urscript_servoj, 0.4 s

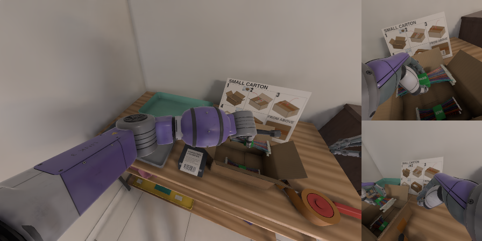R joints 41 48 30 62 89 -88 -17, 477 -487 215, 14 74 -66, 99 -7 14, 0, tips 15 42 124, 22 51 126, 4 50 125, -12 51 122. L joints 90 -2 -84 78 34 -60 82, 520 -228 160, -3 -36 -93, -98 21 -5, 35, tips 14 -23 124, 23 -72 125, 6 -72 125, -10 -43 56. Torso joints 463. Base. Head 9 43. Camera 154 12 576, 73 11 -68, 15 -99 0
servoj([0.7196, 0.8290, 0.5280, 1.0827, 1.5488, -1.5303, -0.2906]) # right
rq_move(255) # right
set_thumb([0.015, 0.042, 0.124]) # right
set_index([0.022, 0.051, 0.126]) # right
set_middle([0.004, 0.050, 0.125]) # right
set_ring([-0.012, 0.051, 0.122]) # right
servoj([1.5736, -0.0303, -1.4734, 1.3669, 0.5962, -1.0521, 1.4327]) # left
rq_move(163) # left
set_thumb([0.014, -0.023, 0.124]) # left
set_index([0.023, -0.072, 0.125]) # left
set_middle([0.006, -0.072, 0.125]) # left
set_ring([-0.010, -0.043, 0.056]) # left
set_torso([0.463])
set_base([0.000, 0.000, 0.0000])
set_head([0.1537, 0.7424])

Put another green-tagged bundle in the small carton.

servoj([0.7196, 0.8292, 0.5286, 1.0817, 1.5495, -1.5309, -0.2913]) # right
set_thumb([0.015, 0.043, 0.123]) # right
set_index([0.021, 0.048, 0.125]) # right
set_middle([0.004, 0.049, 0.124]) # right
servoj([1.5905, -0.0565, -1.5236, 1.3283, 0.5981, -1.0149, 1.4737]) # left
rq_move(202) # left
set_thumb([0.019, -0.066, 0.105]) # left
set_index([0.021, -0.047, 0.117]) # left
set_middle([0.005, -0.051, 0.116]) # left
set_base([0.000, 0.000, -0.0001])
